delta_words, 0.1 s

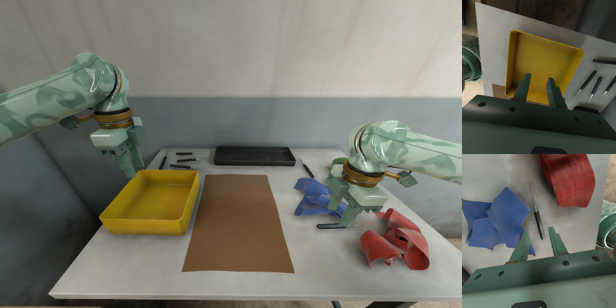R 282 345 263, 0 100 0, 2 0 -100, 38. L -253 244 326, -1 100 0, 0 0 100, 33. Base. Head 0 32. Camera 1244, 0 52 85, 100 0 0

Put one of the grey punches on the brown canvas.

R down 16 tipaway 0 close 6 L right 0 B500500500 E499500
